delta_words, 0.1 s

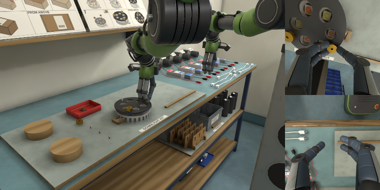R 327 293 1047, 0 100 -1, -59 0 -81, 36, tips 0 -27 146, 12 26 147, -12 26 147. L 20 348 826, -2 100 -2, 49 3 87, 16, tips 0 18 145, 12 -15 146, -12 -15 146. Base. Camera 425, 0 38 93, 100 0 0

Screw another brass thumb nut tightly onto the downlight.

R right 0 open 1t500499500i500500500m500500500 L right 1 cw 38 close 15t500491497i500507498m500507498 B500500500
